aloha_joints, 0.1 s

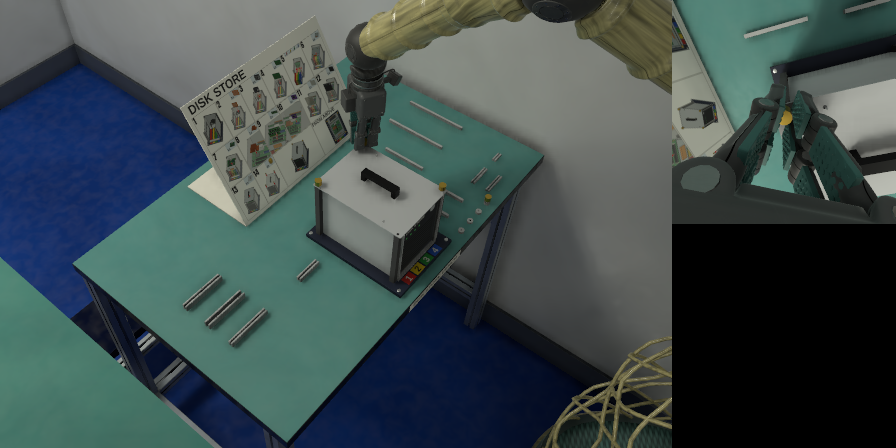R joints 128 -8 -33 98 45 -46 103, 747 -438 187, 0 0 -100, -43 90 0, 10. Torso joints 693. Base. Camera 699 627 1187, 6 -63 -77, -99 -10 0
[2.233, -0.132, -0.580, 1.715, 0.778, -0.799, 1.802, 0.09, 0.693, 0.000, 0.000, 0.000]

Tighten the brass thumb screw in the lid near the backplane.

[2.189, -0.195, -0.658, 1.715, 0.889, -0.856, 2.177, 0.08, 0.693, 0.000, 0.000, 0.000]
